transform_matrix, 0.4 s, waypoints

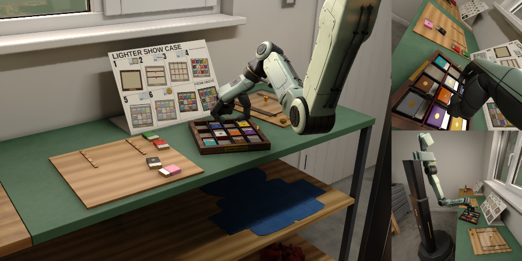R 325 -432 59, -1 -13 -99, 98 18 -3, 23, tips 22 27 129, 22 86 131, 8 52 88, -14 49 77. Base. Camera 339 965 629, 7 -91 -40, -100 -8 1
matrix: -0.185 0.983 -0.008 0.325 0.975 0.182 -0.127 -0.432 -0.123 -0.031 -0.992 0.059; gripper: 0.023; thumb: 0.022 0.027 0.129; index: 0.022 0.086 0.131; middle: 0.008 0.052 0.088; ring: -0.014 0.049 0.077
base: 0.000 0.000 0.000

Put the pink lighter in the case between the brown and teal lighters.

matrix: 0.220 0.975 -0.009 0.396 0.975 -0.220 0.044 -0.315 0.041 -0.019 -0.999 0.079; gripper: 0.024; middle: 0.008 0.052 0.090; ring: -0.014 0.048 0.080
